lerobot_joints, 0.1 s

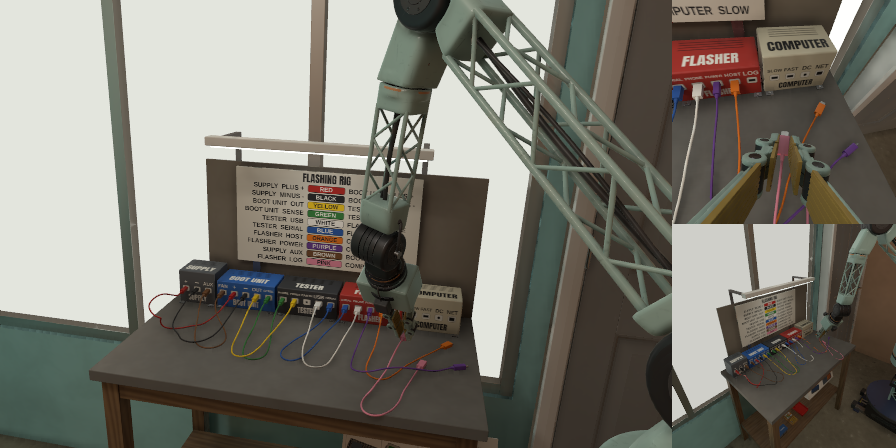R joints 44 45 127 77 -32 -14, 403 -601 89, -19 -54 -82, -95 32 0, 16. Torso joints 149. Camera 386 554 694, 16 -94 -28, -98 -18 4
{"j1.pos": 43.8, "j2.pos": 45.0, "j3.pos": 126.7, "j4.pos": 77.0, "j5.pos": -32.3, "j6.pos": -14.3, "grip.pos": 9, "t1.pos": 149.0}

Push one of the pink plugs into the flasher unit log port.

{"j1.pos": 46.7, "j2.pos": 44.9, "j3.pos": 124.4, "j4.pos": 70.6, "j5.pos": -30.2, "j6.pos": -17.6, "grip.pos": 0, "t1.pos": 148.9}
